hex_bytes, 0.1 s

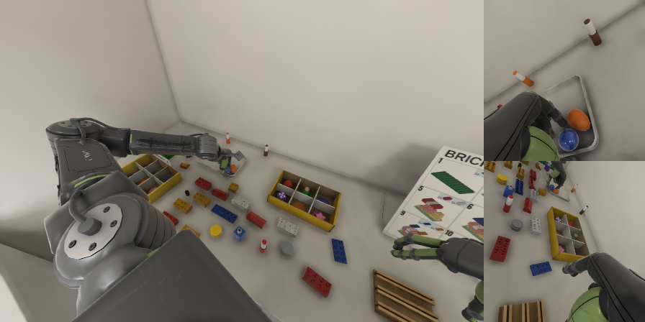R 367 382 72, -1 100 1, -45 -1 89, 96, tips 15 -12 123, 23 101 126, 6 106 125, -10 41 66, -21 39 60. L -68 509 488, -1 100 -1, -27 -1 -96, 28, tips 15 -17 124, 15 -76 125, 6 -44 74, -10 -41 66, -21 -39 60. Base. Head 43 43. Camera 532, 0 69 73, 100 0 0

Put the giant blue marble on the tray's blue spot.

800800800800800800000800800800800800800800800800800800800800800800800800800800800800C8C800800800800800800800800800800800800800800800800800800800800
